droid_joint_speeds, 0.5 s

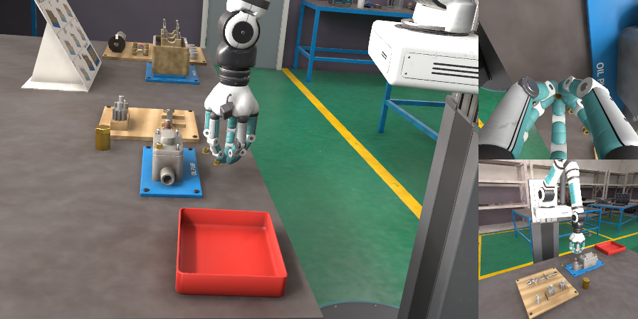R joints -18 39 125 1 16 72, 440 127 48, 0 0 -100, 58 -81 0, 8, tips 0 -12 146, 11 -4 146, 7 10 146, -7 10 146, -12 -4 147. Torso joints 715. Camera 346 1198 441, 6 -94 -35, -99 -10 9

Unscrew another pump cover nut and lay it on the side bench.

[0.00, 0.17, -0.07, 0.01, -0.10, 0.29, 1.00, 0.000, 0.000, 0.000, 0.000, 0.000, 0.000, 0.000, 0.000, 0.000, 0.000, 0.000, 0.000, 0.000, 0.000, 0.000, 0.000]
